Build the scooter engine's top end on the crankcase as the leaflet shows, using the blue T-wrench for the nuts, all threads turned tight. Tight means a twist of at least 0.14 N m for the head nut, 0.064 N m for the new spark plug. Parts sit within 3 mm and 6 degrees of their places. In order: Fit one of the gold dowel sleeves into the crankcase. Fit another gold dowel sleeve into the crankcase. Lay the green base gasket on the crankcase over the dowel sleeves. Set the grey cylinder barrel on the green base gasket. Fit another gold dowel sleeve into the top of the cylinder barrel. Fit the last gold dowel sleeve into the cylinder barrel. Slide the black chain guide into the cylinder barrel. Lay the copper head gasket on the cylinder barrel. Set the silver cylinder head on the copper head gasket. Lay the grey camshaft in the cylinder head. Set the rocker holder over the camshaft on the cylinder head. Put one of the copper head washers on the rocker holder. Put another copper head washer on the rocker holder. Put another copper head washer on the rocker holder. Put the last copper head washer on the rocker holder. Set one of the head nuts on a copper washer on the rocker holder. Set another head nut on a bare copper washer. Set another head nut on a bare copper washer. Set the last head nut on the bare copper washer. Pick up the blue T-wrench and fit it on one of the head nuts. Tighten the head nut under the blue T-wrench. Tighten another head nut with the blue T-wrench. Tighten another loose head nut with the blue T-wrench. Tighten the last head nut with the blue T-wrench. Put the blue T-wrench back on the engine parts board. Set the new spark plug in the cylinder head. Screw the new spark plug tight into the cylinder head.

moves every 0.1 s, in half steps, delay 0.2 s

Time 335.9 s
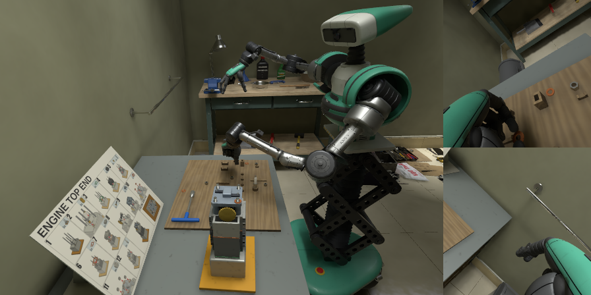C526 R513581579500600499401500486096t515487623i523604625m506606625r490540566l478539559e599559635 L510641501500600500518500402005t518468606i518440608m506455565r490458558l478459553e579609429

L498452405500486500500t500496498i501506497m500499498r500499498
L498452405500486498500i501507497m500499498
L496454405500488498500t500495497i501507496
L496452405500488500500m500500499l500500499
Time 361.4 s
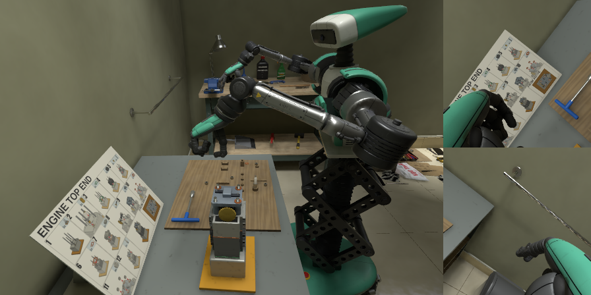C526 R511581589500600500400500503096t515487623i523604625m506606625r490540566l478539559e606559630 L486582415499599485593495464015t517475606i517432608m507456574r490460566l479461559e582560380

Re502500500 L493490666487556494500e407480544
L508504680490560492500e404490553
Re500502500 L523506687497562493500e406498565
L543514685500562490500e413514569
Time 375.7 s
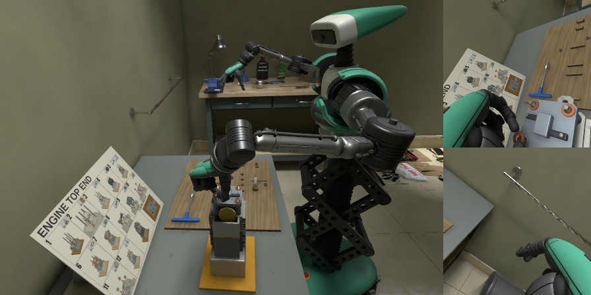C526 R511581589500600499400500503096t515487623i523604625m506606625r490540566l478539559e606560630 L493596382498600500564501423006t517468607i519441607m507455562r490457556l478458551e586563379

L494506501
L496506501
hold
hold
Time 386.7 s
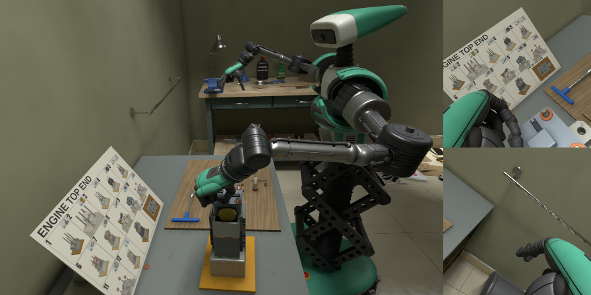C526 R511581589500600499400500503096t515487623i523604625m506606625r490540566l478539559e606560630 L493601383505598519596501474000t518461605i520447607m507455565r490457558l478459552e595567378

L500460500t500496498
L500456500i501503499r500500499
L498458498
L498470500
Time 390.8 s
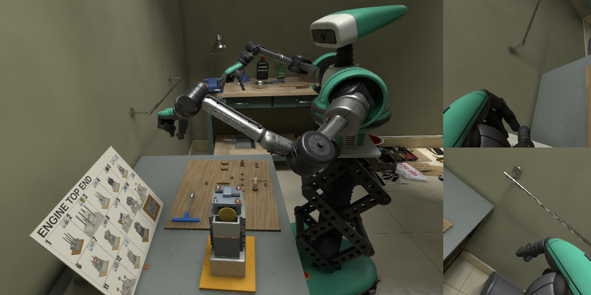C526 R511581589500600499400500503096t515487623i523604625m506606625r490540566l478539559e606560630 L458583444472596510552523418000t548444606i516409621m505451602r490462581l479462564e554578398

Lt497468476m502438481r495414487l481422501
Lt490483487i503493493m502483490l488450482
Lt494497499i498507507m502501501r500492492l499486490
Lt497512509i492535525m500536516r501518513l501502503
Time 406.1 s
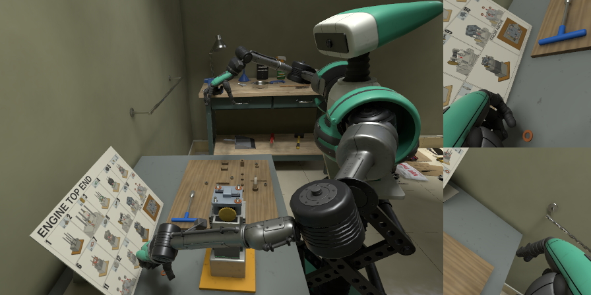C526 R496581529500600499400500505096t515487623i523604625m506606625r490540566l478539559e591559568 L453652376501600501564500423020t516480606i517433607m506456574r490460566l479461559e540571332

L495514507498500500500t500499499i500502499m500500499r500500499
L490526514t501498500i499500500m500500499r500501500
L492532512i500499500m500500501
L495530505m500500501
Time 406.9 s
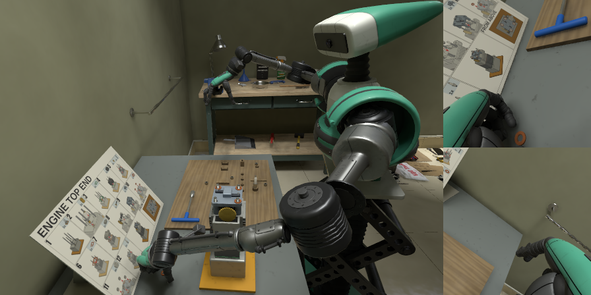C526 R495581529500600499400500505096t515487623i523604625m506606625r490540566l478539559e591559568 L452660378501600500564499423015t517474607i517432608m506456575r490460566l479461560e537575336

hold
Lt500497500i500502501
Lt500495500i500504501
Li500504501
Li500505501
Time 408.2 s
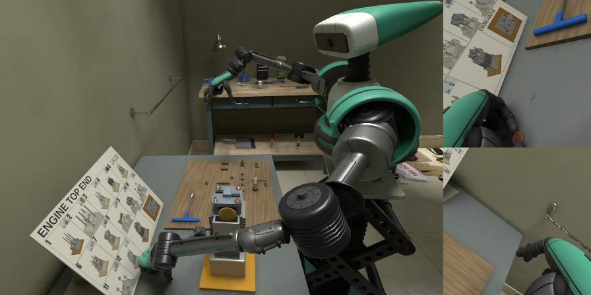C526 R496581529500600499400500505096t515487623i523604625m506606625r490540566l478539559e591559568 L452661379500600500564500423005t517468607i518440608m506456574r490460566l479461560e536575336

Lt500493497i501508497m500500497r500500497l501499497
Lm500500497r500500497
Lm500500497r500500497l500500498
Lt501493496m500500497r500500497l500500498
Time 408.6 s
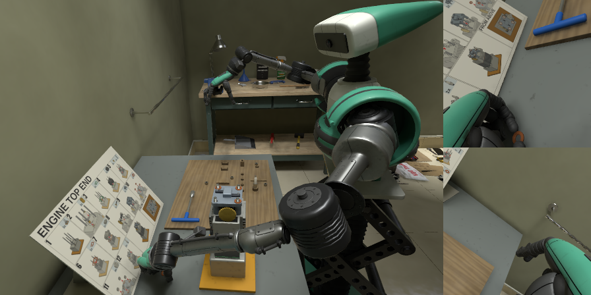C526 R496581529500600499400500505096t515487623i523604625m506606625r490540566l478539559e591559568 L452661379500600500564500423005t517468607i518440608m506456570r490460562l479460555e537575336

hold
L502496498m500500497r500499498l500499498
L502486498
L500472500t500494497i501507497m500499497r500499499
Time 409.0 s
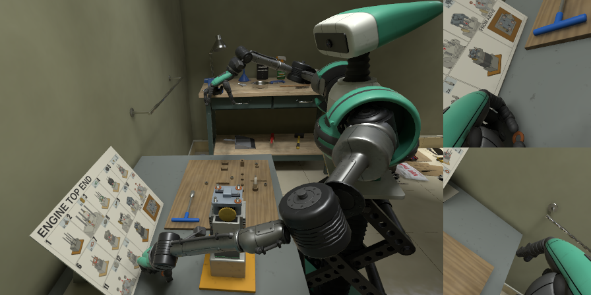C526 R496581529500600499400500505096t515487623i523604625m506606625r490540566l478539559e591559568 L452661378500600500564500423005t518468607i518440608m506456566r490460558l479460553e537575336

L498462502t500497498i501505498r499499499l500499499
L500462500i501504498m500499500r499498500l500499500
L500466500m500500502l500500501
L500480500r500499501
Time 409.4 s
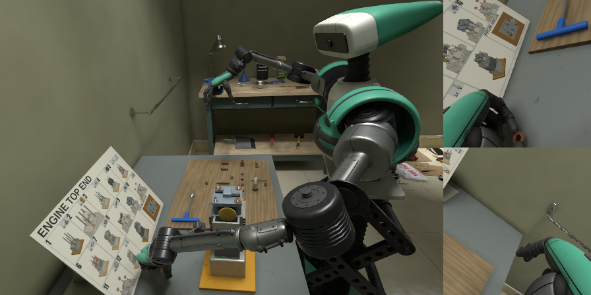C526 R496581529500600499400500505096t515487623i523604625m506606625r490540566l478539559e591559568 L452655378500600500564500423005t517468607i518440608m506455563r490459557l478459552e538572334

hold
hold
hold
L500480502
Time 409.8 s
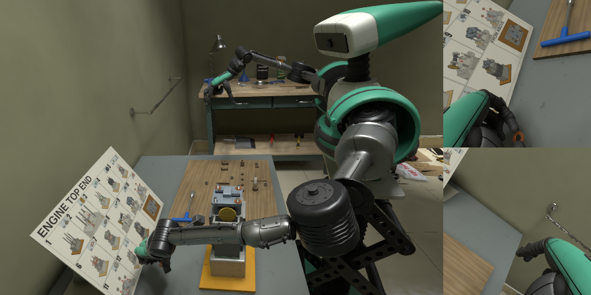C526 R496581529500600499400500505096t515487623i523604625m506606625r490540566l478539559e591559568 L452651378500600500564500423005t517468607i518440608m506455565r490458558l478459553e539571333

L500456500e506478491
L500428500e508470488
L500408502
L500394500m500500501
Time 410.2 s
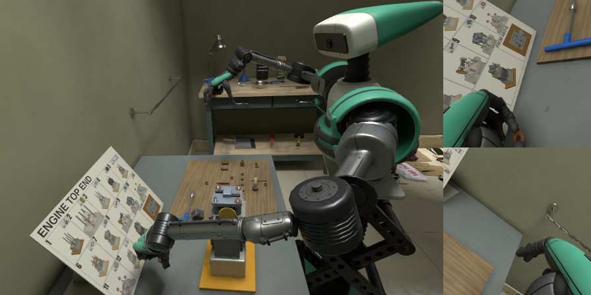C526 R495582529500600499400500505096t515487623i523604625m506606625r490540566l478539559e591559568 L452645378500600500564500423005t517468607i518440608m506455565r490458558l478459553e539569332

L500394500i501505497
L498392500t500496498m500500499
L498392500t500495497i501506496m500500498r500500499l500500499
L500392502i501507496r500499498
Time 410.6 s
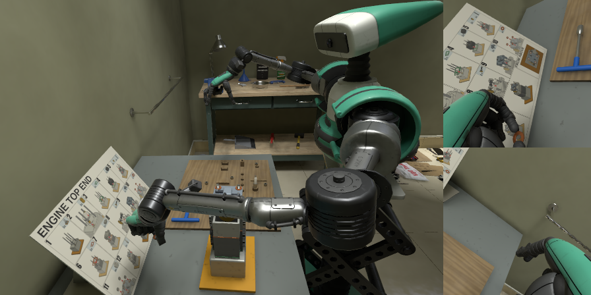C526 R496581529500600499400500505096t515487623i523604625m506606625r490540566l478539559e591559568 L452620378500600500564500423005t517468607i518440608m506455566r490458558l478459553e543562329

L502392502500502498500t501494496m500500498l500499499e500474500
L513396502500504500500e500474500
L527404503502508500500i502508496e509480494
L560432505502518500500
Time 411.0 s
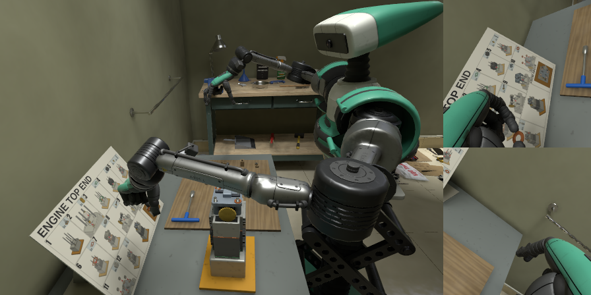C526 R496582529500600499400500505096t515487623i523604625m506606625r490540566l478539559e591559568 L452599378500600500563500422005t518468607i518440608m506455563r490457556l478458551e543559329

L591464507502526500500i501508496
L606484510502530502500
L608496510504530501500
L600510510504528499500
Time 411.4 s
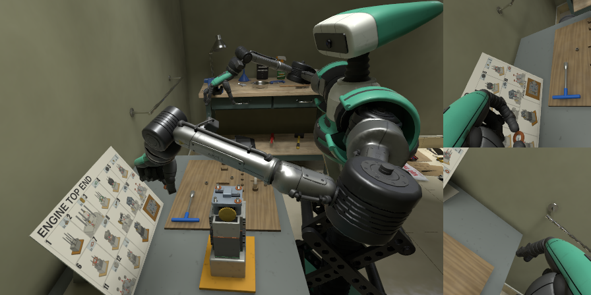C526 R496581529500600499400500505096t515487623i523604625m506606625r490540566l478539559e591559568 L470586380499600501549501413005t518468607i518440608m506455563r490457556l478458551e554557323

L587522510502524500500
L554534508502516500500
L521540502
L502530500t500495497i501507496l501500499
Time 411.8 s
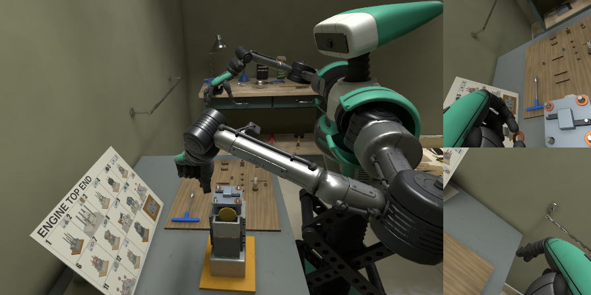C526 R496581529500600499400500505096t515487623i523604625m506606625r490540566l478539559e591559568 L487590382497600502534503406005t518468607i518440608m506455563r490457556l478458551e566560318

Lt500497498i501505497
Lt500498498i501504498m500500501r500501501l501501501
Lm500500502
L502500502r500501502l500501502
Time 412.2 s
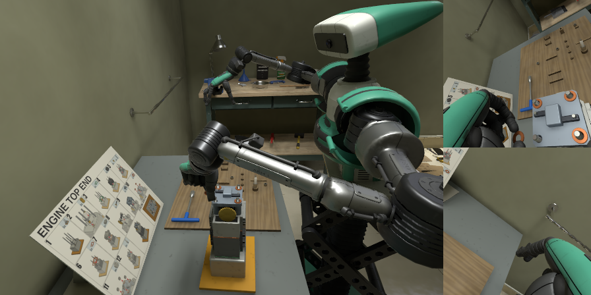C526 R495581529500600499400500505096t515487623i523604625m506606625r490540566l478539559e591559568 L487594382498600503533503406005t518468607i518440608m506455563r490457556l478458551e566560318

L506504501m500500502
L513506502
L516508501498500498500
L516508501
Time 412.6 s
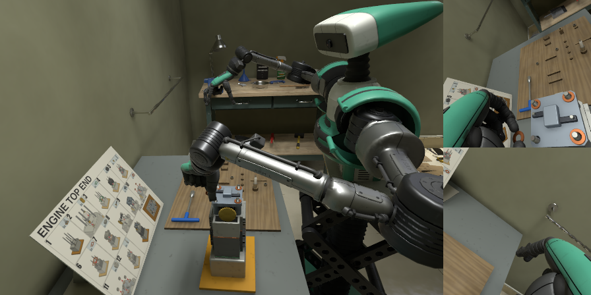C526 R496581529500600499400500505096t515487623i523604625m506606625r490540566l478539559e591559568 L488595382498600503533503406005t518468607i518440608m506456565r490458558l478459553e567560318

L516506501498500500500
L515506501498500500500
L508504500
hold
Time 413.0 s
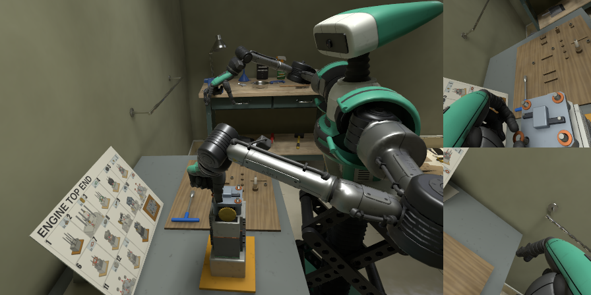C526 R496581529500600499400500505096t515487623i523604625m506606625r490540566l478539559e591559568 L492597382499600501533501406005t518468607i518440608m506455566r490458558l478459553e570560317

hold
hold
L498500500
L496500501
L496502501
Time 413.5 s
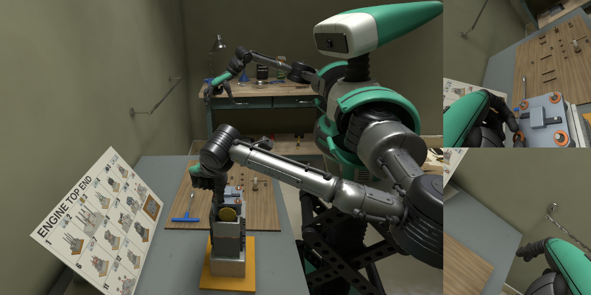C526 R496581529500600499400500505096t515487623i523604625m506606625r490540566l478539559e591559568 L492597382499600501533501406005t518468607i518440608m506455566r490458558l478459553e570560317

hold
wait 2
L500500498
L497500496
hold
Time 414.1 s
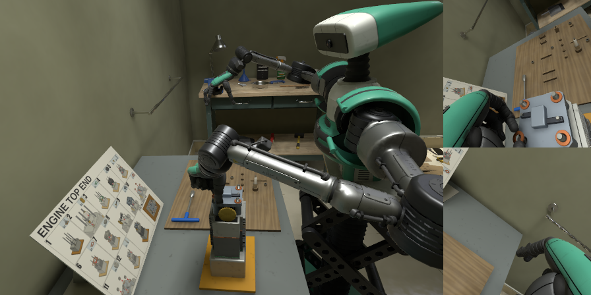C526 R496581529500600499400500505096t515487623i523604625m506606625r490540566l478539559e591559568 L492597383499600501533501406005t518468607i518440608m506455566r490458558l478459553e570560317

L500500500
L500502500
L500504500
L502506500
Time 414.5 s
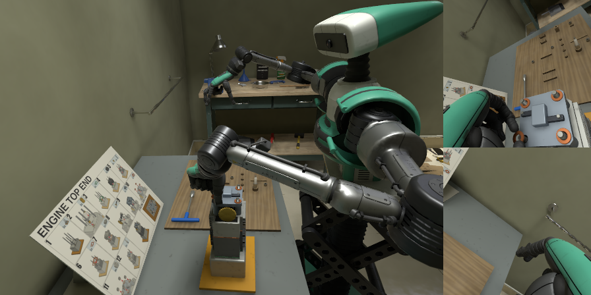C526 R496581529500600499400500505096t515487623i523604625m506606625r490540566l478539559e591559568 L491598382499600501533501406005t518468607i518440608m506455566r490458558l478459553e570560317

L502508500
L500508500
L500508500
hold
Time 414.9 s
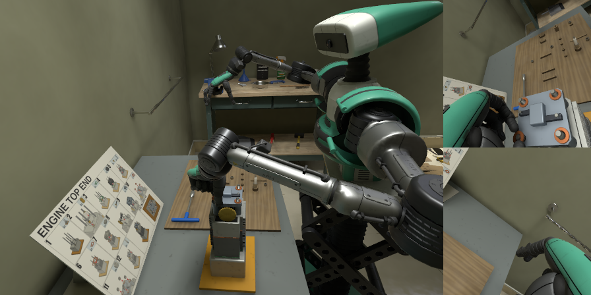C526 R496581529500600499400500505096t515487623i523604625m506606625r490540566l478539559e591559568 L492599382499600501533501406005t518468607i518440608m506455566r490458559l478459553e570560317

L500502500
hold
Lt499498499i501505498
hold
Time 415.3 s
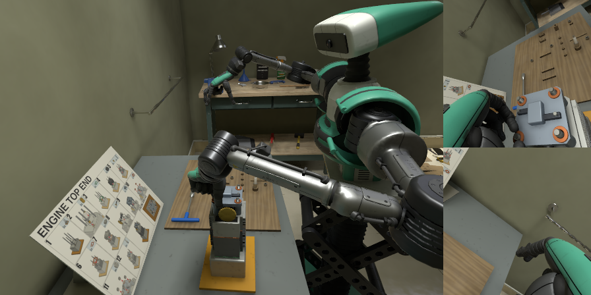C526 R496581529500600499400500505096t515487623i523604625m506606625r490540566l478539559e591559568 L492600382499600501533501406005t518468607i518440608m506455566r490458559l478459553e570560317

hold
Lt500499499i500502499
Lt501500500i500499500
Lt501501500
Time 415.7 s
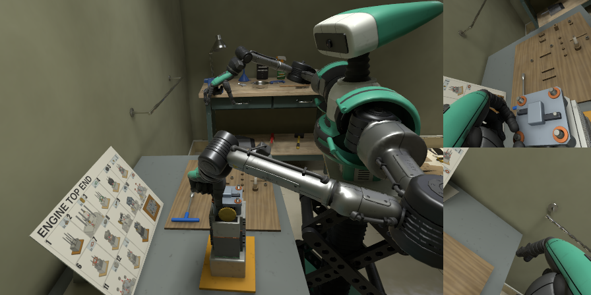C526 R496581529500600499400500505096t515487623i523604625m506606625r490540566l478539559e591559568 L492600382499600501533501406005t517468607i519440608m506455566r490458559l478459553e570560317

Lt500502500i500498500
Lt499505501i499494500m500501503r500500502l500500502
Lt499505500i499493500m500501505l500500503
Lm500500506l500500503
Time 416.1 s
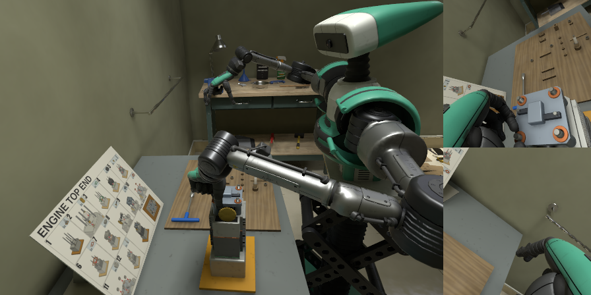C526 R496581529500600499400500505096t515487623i523604625m506606625r490540566l478539559e591559568 L492600382499600501533501406009t518470607i518437608m506456566r490458559l478459553e570560317

Lm500500505r500500502
Ll500500502
Lm500500502r500500502
Lr500500502
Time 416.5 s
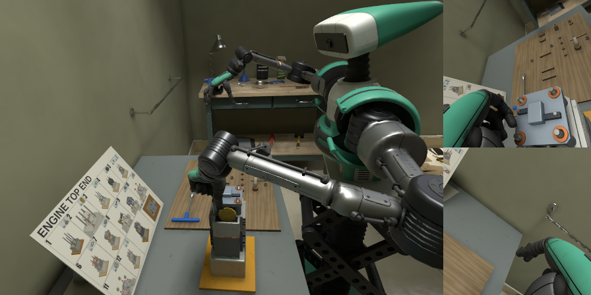C526 R496581529500600499400500505096t515487623i523604625m506606625r490540566l478539559e591559568 L492600382499600501533501406015t517474607i518432608m506457573r490458562l478459557e570560317

Lr500500502l501500501
Lr500500502
hold
Lr500501501l500501501
L500488500r500501501
L500470500
L500458500r500501501
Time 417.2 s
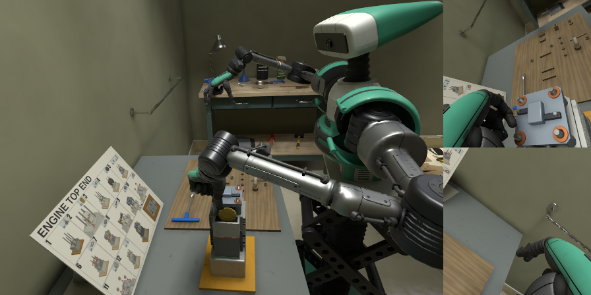C526 R496581529500600499400500505096t515487623i523604625m506606625r490540566l478539559e591559568 L492600382499600501533501406015t517474607i518432608m506456574r490459565l478460559e570560317

L500454500
L500462500
L500482500
hold
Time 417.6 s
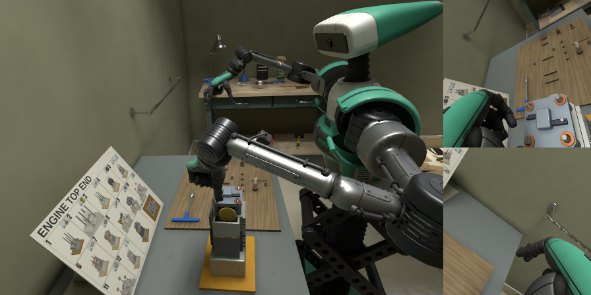C526 R496581529500600499400500505096t515487623i523604625m506606625r490540566l478539559e591559568 L491591382499600501533501406015t517474607i518432608m506456574r490460566l478460559e569560318

hold
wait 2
L498500502
L493500505496500499500
L488500510491498498500
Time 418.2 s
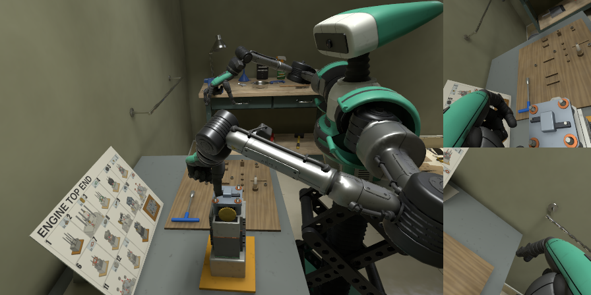C526 R496581529500600499400500505096t515487623i523604625m506606625r490540566l478539559e591559568 L491590382499600501533501406015t517474607i518432608m506456574r490460566l478460559e568560318

L481500518489494496500
L474502525487492496500
L470500534483492497500
L466500545481490497500
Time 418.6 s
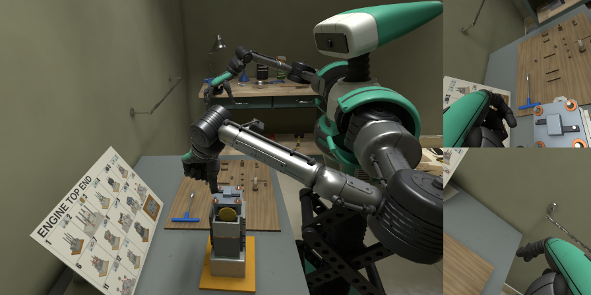C526 R496581529500600499400500505096t515487623i523604625m506606625r490540566l478539559e591559568 L487590386502600493537493407015t517474607i518432608m506456574r490460566l478460559e561559320

L461498554482486499500
L458498567480484502500
L458496579482482503500
L458496591485480505500e417500567
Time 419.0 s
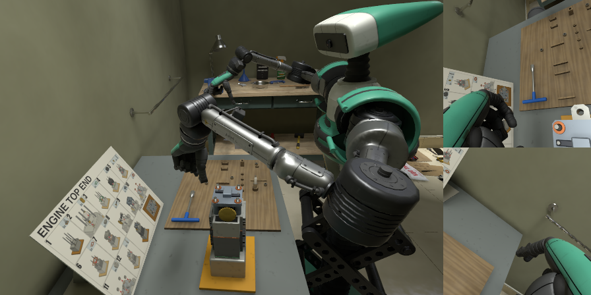C526 R496581529500600500400500505096t515487623i523604625m506606625r490540566l478539559e591559568 L479590397505598480545480413015t517474607i518432608m506456574r490460566l478460559e545557328

L462494601487476509500e419506576
L468494612492474510500e424512584
L476492621498474513500e430514593
L483492627503474514500e440518593
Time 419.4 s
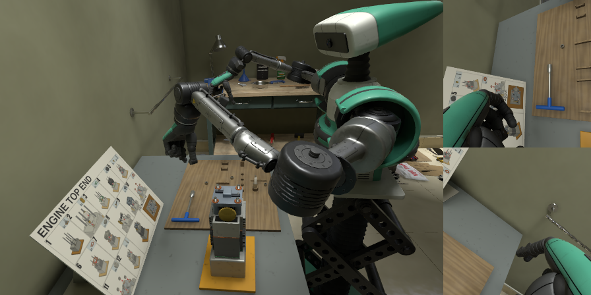C526 R495581529500600500400500505096t515487623i523604625m506606625r490540566l478539559e591559568 L471589418505596472560475424015t517474607i518432608m506456574r490460566l478460559e527557344

L492492630507472513500e448520600
L502492630510472512500e457524604
L509488624514474512500e468522600
L518488617516474509500e479522592
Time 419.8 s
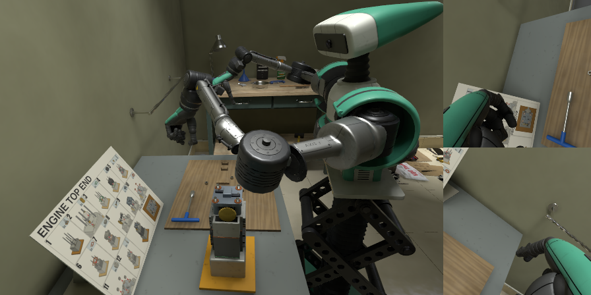C526 R495581529500600500400500505096t515487623i523604625m506606625r490540566l478539559e591559568 L469587446502597477576483437015t517474607i518432608m506456574r490460566l478460559e515562365

L522488608518476507500e486522586
L524488595518478507500e493520579
L524490583515480505500e497518570
L523490569515484503500e501516559
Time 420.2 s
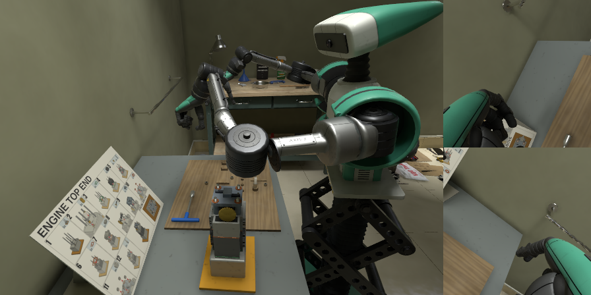C526 R496581529500600499400500505096t515487623i523604625m506606625r490540566l478539559e591559568 L473585470501599490587494451015t517474607i518432608m506456574r490460566l478460559e512566384

L520492553513488502500e502514544
L515492538510490500500e504508532
L510496522506494501500e502506520
hold
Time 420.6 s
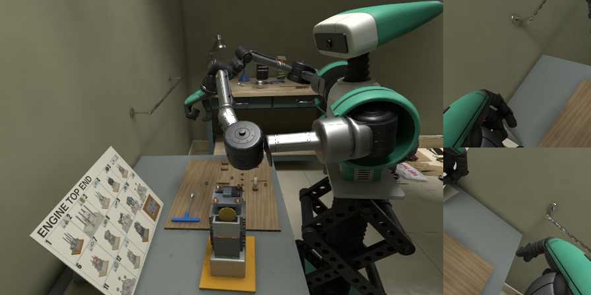C526 R496581529500600499400500505096t515487623i523604625m506606625r490540566l478539559e591559568 L477583482501600499592499460015t517474607i518432608m506456574r490460566l478460559e512569395

hold
L500498500
hold
hold
Lt500501502i499498503
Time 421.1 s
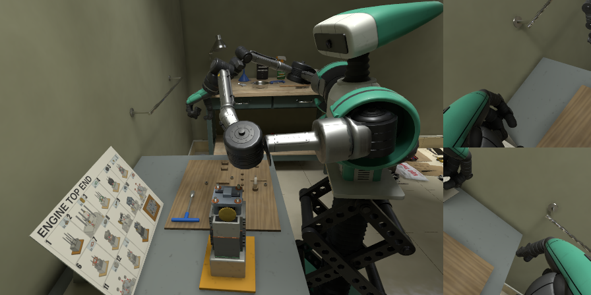C526 R496581529500600499400500505096t515487623i523604625m506606625r490540566l478539559e591559568 L477583484500600500592500461015t517474607i518432608m506456574r490460566l478460559e512569396

Lt501508510i498489512
Lt502522517i497475516
Lt499532513i499468510
Lt500527505i500480503
Lt498515500i501489499
